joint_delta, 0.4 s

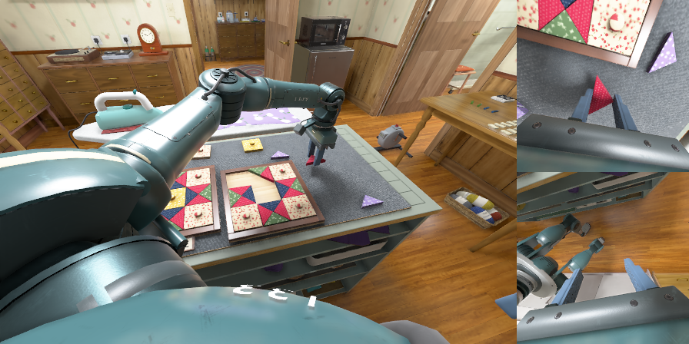R joints 110 52 -102 113 -64 88 4, 374 -184 175, -19 13 -97, 81 -55 -23, 75. L joints 93 24 -108 53 -78 79 -10, 613 221 59, 0 0 -100, 61 79 0, 36. Torso joints 397. Base. Head 38 43. Camera 94 51 470, 57 46 -68, 62 -78 0

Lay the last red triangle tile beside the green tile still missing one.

R500500500500500501500500 L542669498742462503261497 B500500500
